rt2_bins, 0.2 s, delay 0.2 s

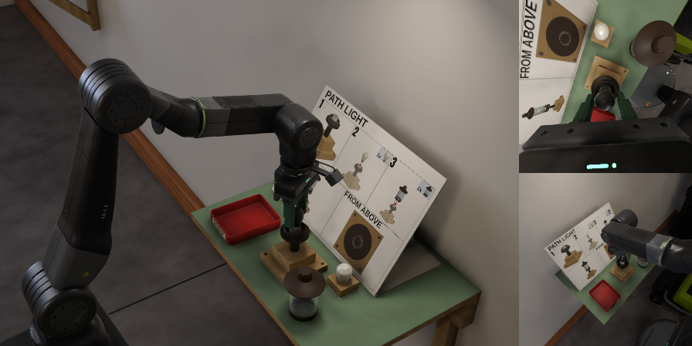R 555 -101 150, 1 0 -100, -91 -41 -1, 43. Camera -167 -991 1167, 45 64 -62, 82 -58 0

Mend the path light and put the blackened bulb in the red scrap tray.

0 128 128 128 128 129 45 156
